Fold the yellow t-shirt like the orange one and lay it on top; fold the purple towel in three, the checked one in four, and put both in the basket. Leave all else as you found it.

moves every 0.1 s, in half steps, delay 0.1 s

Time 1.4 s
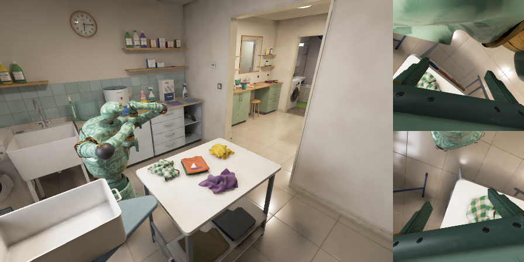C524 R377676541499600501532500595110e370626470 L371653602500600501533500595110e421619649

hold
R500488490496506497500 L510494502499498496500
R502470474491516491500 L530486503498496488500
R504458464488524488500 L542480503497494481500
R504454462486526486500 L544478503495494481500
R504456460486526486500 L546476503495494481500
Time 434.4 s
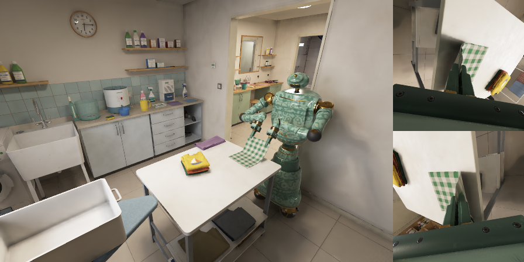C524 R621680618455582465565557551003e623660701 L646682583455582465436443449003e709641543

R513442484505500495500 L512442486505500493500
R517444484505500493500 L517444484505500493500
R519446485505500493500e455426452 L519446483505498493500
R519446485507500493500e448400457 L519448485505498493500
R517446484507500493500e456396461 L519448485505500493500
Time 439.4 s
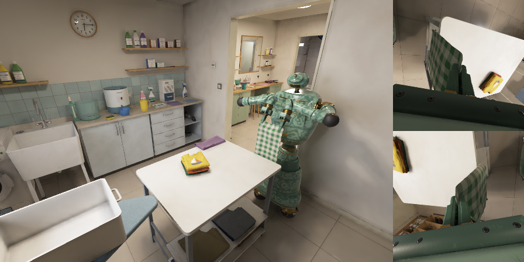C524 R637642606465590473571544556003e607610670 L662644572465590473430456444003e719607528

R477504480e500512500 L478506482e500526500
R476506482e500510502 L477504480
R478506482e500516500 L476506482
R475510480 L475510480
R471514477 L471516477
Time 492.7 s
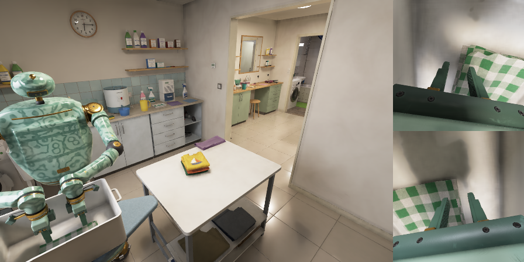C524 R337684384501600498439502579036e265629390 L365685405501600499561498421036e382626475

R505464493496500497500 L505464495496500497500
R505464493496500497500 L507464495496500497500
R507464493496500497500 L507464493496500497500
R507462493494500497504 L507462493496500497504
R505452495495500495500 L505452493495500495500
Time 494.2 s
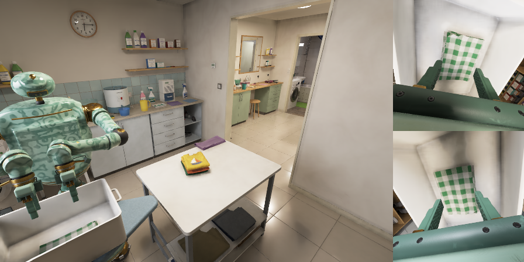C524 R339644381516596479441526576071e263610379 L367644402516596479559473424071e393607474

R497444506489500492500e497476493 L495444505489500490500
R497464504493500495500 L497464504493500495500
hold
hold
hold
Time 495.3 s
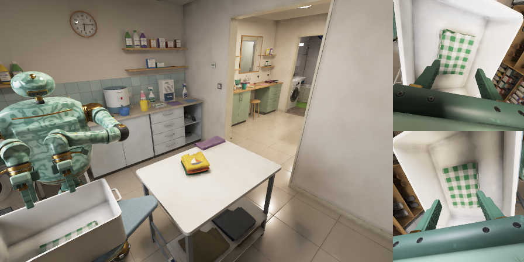C524 R338636383521594473443534574070e260605380 L366636405521594473557466425070e394601477

B450514499
B443515499
B438516500
B436517500
B435517499
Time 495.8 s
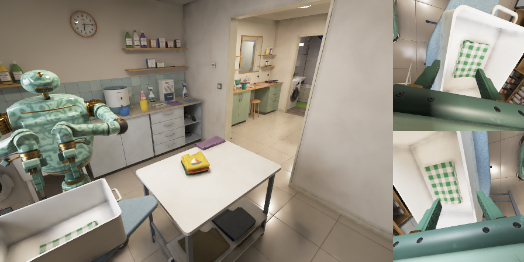C524 R327635409521594473443534574070e250605406 L355635430521594473557466425070e383601502

B438517499
B443515499
B450513500
B460511500
B470508500
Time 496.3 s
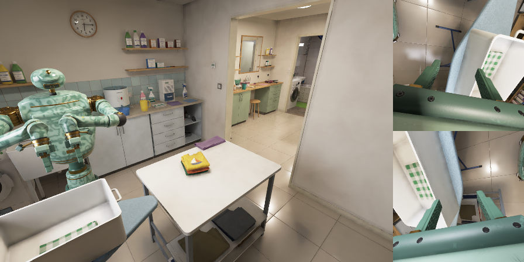C524 R314635439521594472443535574070e237605435 L342635461521594472557465425070e371601532

B482505499
B493503500
B498506500
B496512500
B492521500
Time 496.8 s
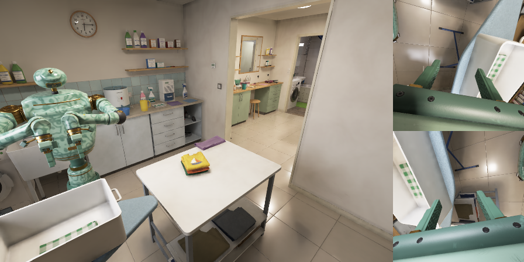C524 R311635447521594473443535575070e234605444 L339635469521594473557465425070e368601541

B489528500
B486535500
B484540500
L500500500 B483544500
B482546500
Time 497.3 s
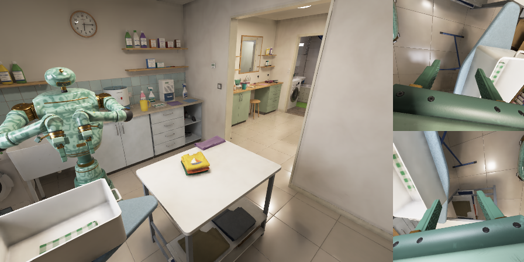C524 R319635460521594473443534575070e243605458 L346635481521594473557466425070e376601555

B481548500
B481548500
B481547500
B483544500
B484541500
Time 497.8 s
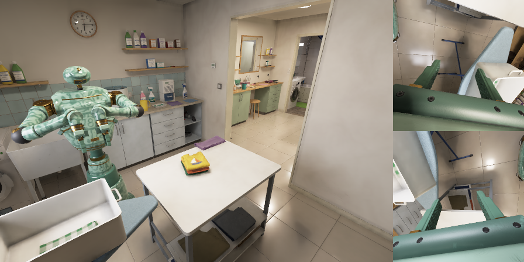C524 R334635485521594472443535575070e256605481 L361635506521594472557465425070e390601577

B486536500
B488530500
B491522500
B494515500
hold
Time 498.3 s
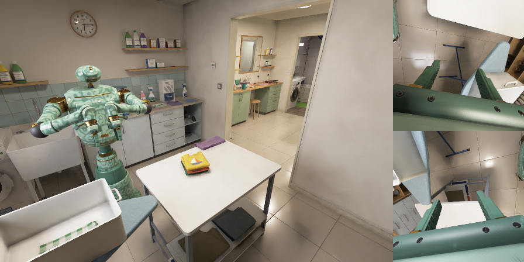C524 R344635501521594472443535574070e266605497 L371635522521594472557465425070e400601593

B500503500
B500504500
B500509500
B500514500
B500518500
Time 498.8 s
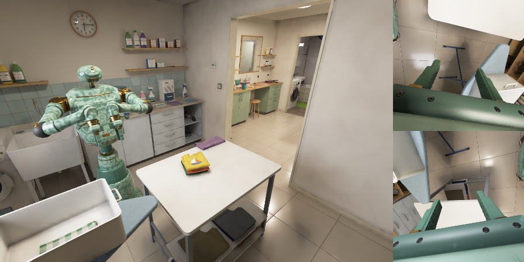C524 R345635503521594473443534575070e268605500 L373635524521594473557466425070e402601596

B500522500
B500526500
B500530500
B500533500
B500537500
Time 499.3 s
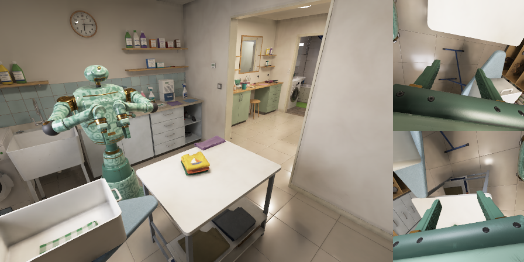C524 R354635509521594473443534575070e278605507 L381635530521594473557466425070e412601603

B500540500
B500544499
B500547500
B500550500
B500552500
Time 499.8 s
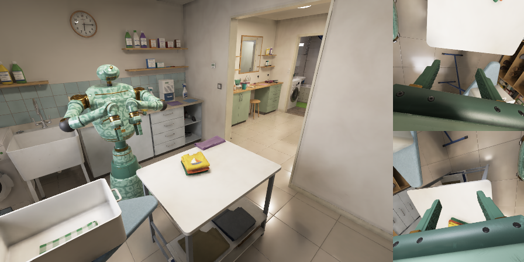C524 R370635522521594473443535575070e295605520 L398635543521594473557466425070e429601617

B500555500
B500558500
B500560500
B500561500
B500563500
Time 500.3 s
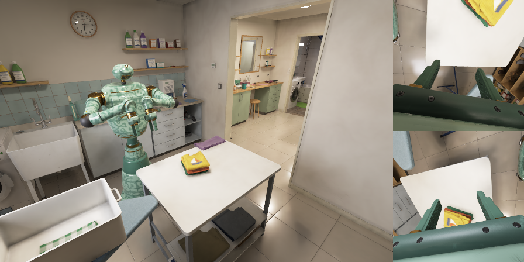C524 R393635539521594473443535575070e318605538 L421635561521594473557466425070e452601634

B500564499
B500565499
B500566500
B500566500
B500567500
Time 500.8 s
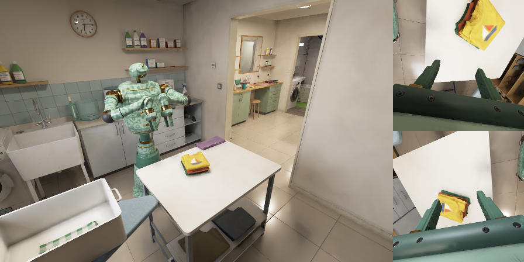C524 R422635562521594472443535575070e345605559 L450635583521594472557466425070e479601655

B500567500
B500566500
B500565500
B500565500
B500564500
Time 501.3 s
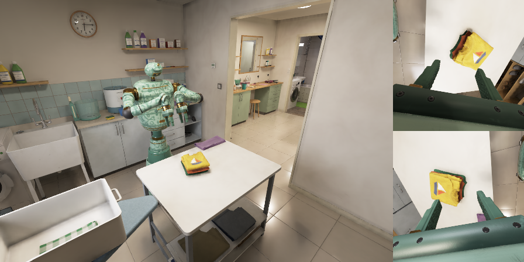C524 R450635583521594472443535575070e373605580 L478635604521594472557466425070e507601676

B500562500
B500560500
B500558500
B500556500
B500554500
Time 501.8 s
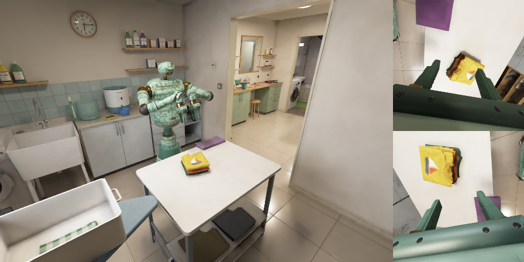C524 R473635601521594472443535575070e398605599 L501635622521594472557466425070e532601695

B500552500
B500549500
B500545500
B500542500
B500538500
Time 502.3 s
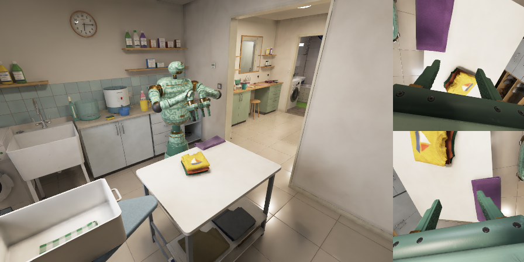C524 R497635619521594472443535575070e419605615 L525635640521594472557466425070e553601711

B500535500
B500532500
B500528500
B500524500
B500519500
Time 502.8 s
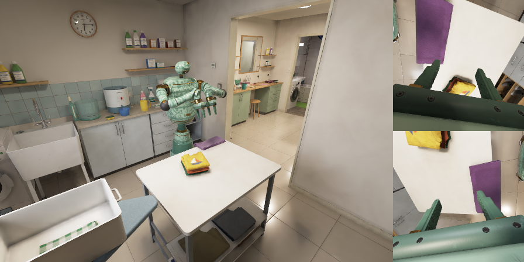C524 R510635629521594472443535575070e434605626 L538635650521594472557466425070e568601722

B500515500
B500511500
B500507500
hold
hold
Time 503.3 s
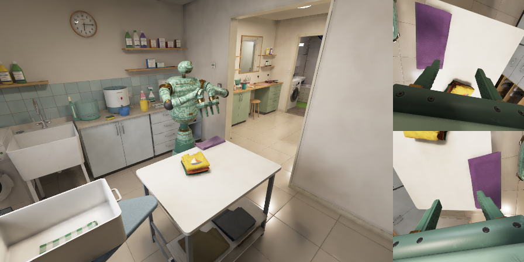C524 R517635634521594472443535575070e439605631 L545635655521594472557466425070e573601727

hold
R494526513496500497503 L496526514496500497503
R490554525493498495505 L494554527493500495505
R489570533489498492500 L490568535489498492500
R487568530489498490503 L488566535489498492503
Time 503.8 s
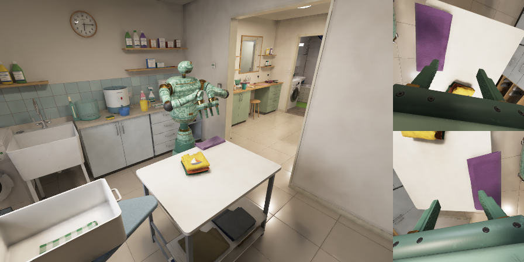C524 R516639635522593471443536574075e438609631 L544639657522593471556464426076e574605729

R485568530491500493500 L488566535491498493500
R487568528491500493503e478558523 L490568535491498493503
R489568531491498493500 L493568533491500493500
R487568530489498492503 L491568533491500493503
R485568530489498492500 L490568535491498493500
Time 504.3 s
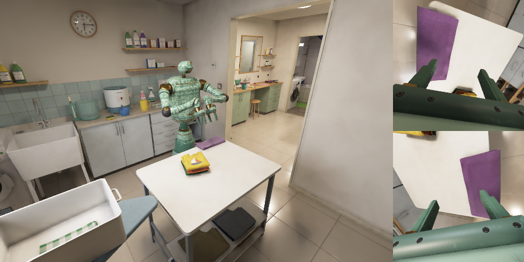C524 R513658644529588462446548569081e432624636 L541658666529588462554452431081e575617738

R487566528491498493500 L489566533489498492500
R490564523491500493500 L492562525491500493500
R492562515491500493504 L497560518491500493504
R494560511491500493500 L498560514491500493500
R494558509491500493500 L496560514491500493500
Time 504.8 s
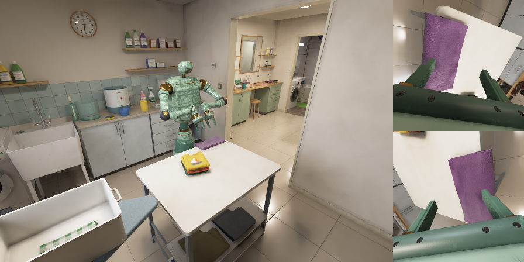C524 R510674650535583456449556565089e427634643 L540674673535583456551444435089e573628746

R494558511491498493500 L496558514493500493500
R492558511491498493504 L496558514493500493504
R492558511493500493500 L496558514491502494500
R494554509493500495500 L496554512491502494500
R497534508 L499534508
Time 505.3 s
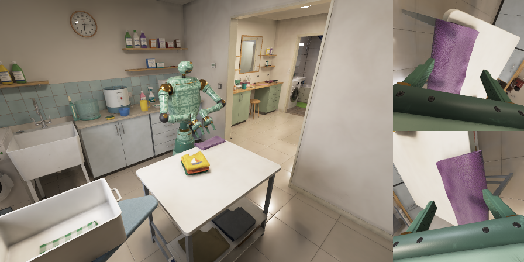C524 R509690652540576449453564560092e423640648 L539690677540577450548436440092e570636751

L499512504498500498500
R498500500500500498500
hold
hold
hold
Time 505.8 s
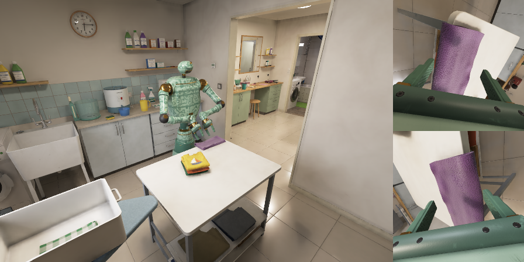C524 R508696654542574448454567558092e423642649 L539696678542574447546433442092e569638752

hold
R502498500
hold
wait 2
R502520498e508500499 L502520498
R503540496500500500504e512502502 L503542496500500500504
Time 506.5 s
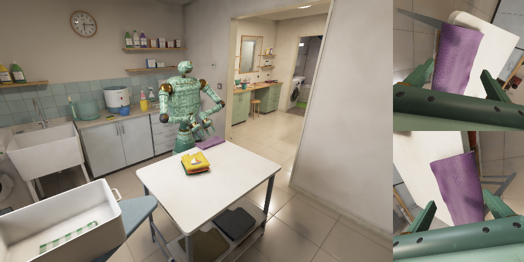C524 R508696654542574448454567558092e423642649 L539696678541574447546433442092e569638752

R503552494 L503552496
R503550494 L503548496
R505538495 L505538493
R508524489 L508526489
R510520485 L510520487
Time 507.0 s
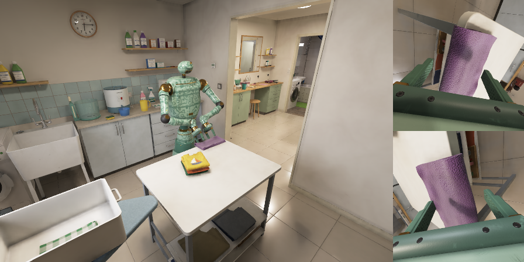C524 R509707652542574448454567558096e425643651 L540707676542574447546433442096e566640751

R512518486 L510518485
R513510484 L513512484
R515502480 L515504480
R518500478 L518500478e505486483
R515498480500500500485 L517498480500500500485
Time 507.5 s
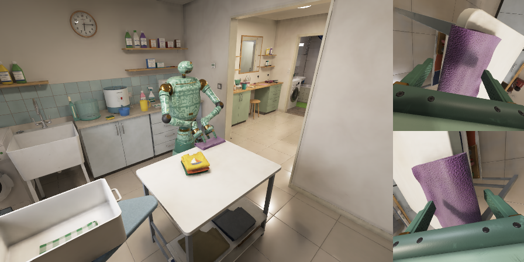C524 R512711648542574448454567558096e429643651 L543711673542574447546433442096e564640748

R507496491 L507494491
R497494504500500500481 L497492504500500500485
R492492511 L492490511
R492490511500500500486 L492492511500500500486
R493492509 L493492509
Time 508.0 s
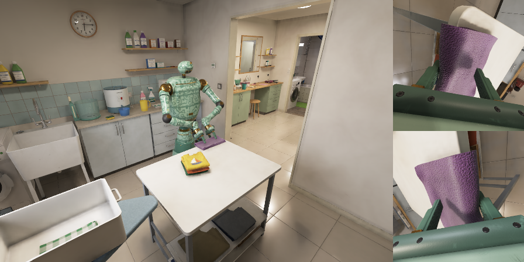C524 R514710646542574448454567558066e429642650 L545710671542574447546433442066e565638747

R493492507500500500485 L495494507500500500486
R493492509 L493492509
R493492507500500500493 L493492509500500500492
R497494506 L495494505
R500496502498500500491 L498496502500500500492
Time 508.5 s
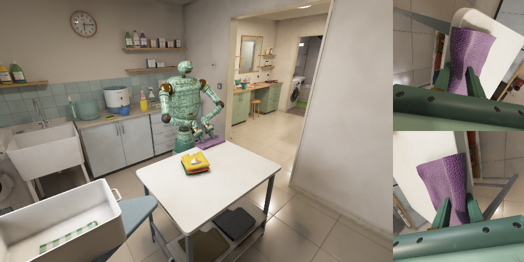C524 R513708648542574448454567559030e427642650 L543708673541574447546433442030e566639748

R500496502 L500496500
R500496502500500500493 L500494500500500500492
L500496502
R498500502500500500493 L498500502500500500492
R497502504 L497504504
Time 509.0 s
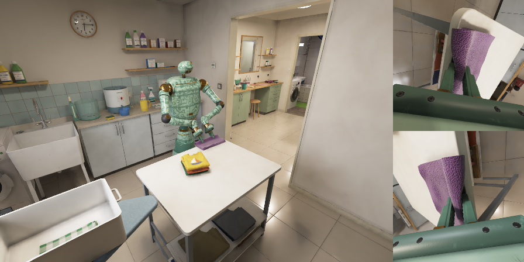C524 R512707649542574448454567558016e427642650 L543707673541574447546433442016e566638748

R497504504500500500494e503496496 L497504504500500500493
R497502504500500500494 L497504504500500500493
R498502502500500500495 L498502502500500500495
R498502502500500500495 L500502502500500500495
R498502502500500500495 L500500502
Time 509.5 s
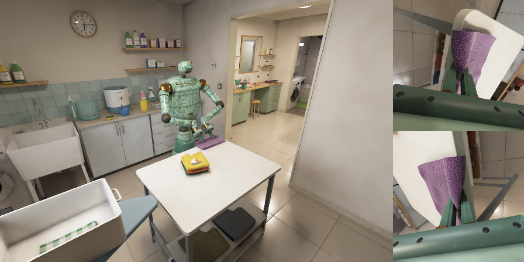C524 R512708649542574447454567558010e427642650 L542708674541574447546433442010e566639749

hold
hold
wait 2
R502488498 L502488498
R503476494502500502500 L505476497
R503468494 L505470495502500502500
